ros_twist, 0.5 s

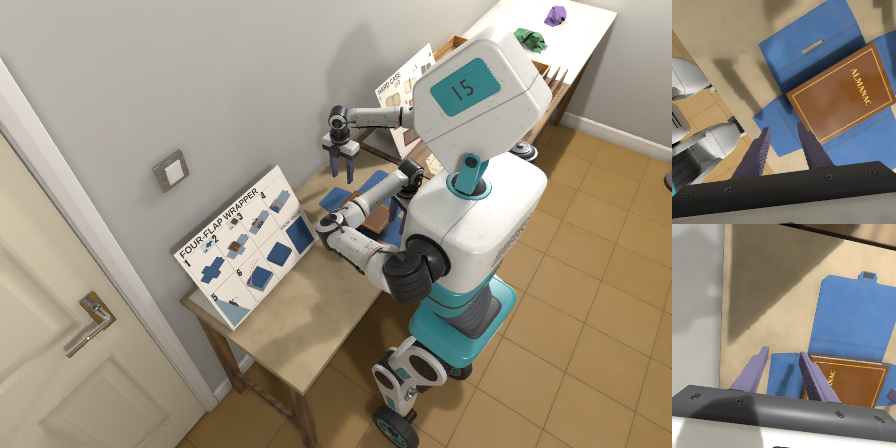R 592 -161 55, -7 -1 -100, -99 -12 7, 56. L 306 -120 47, 6 0 -100, 96 -27 6, 50. Base. Camera -185 724 1207, 43 -47 -77, -74 -67 0

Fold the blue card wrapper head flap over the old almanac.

right_twist: {linear: {x: -0.011, y: 0.075, z: -0.071}, angular: {x: 0.00, y: 0.00, z: 0.00}}
right_gripper: {position: 0.056}
left_twist: {linear: {x: -0.049, y: -0.002, z: -0.059}, angular: {x: -0.02, y: -0.03, z: 0.71}}
left_gripper: {position: 0.050}
cmd_vel: {linear: {x: 0.000, y: 0.000}, angular: {z: 0.000}}
